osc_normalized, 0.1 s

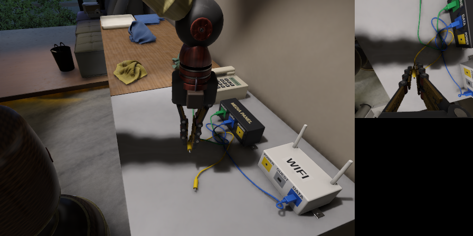R 498 -383 806, -1 1 -100, 77 -64 -1, 9. Camera 227 -643 1175, 51 58 -63, 76 -65 1

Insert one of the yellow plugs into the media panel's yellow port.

[0.029, -0.005, 0.011, -0.005, -0.005, 0.108, 0.99]
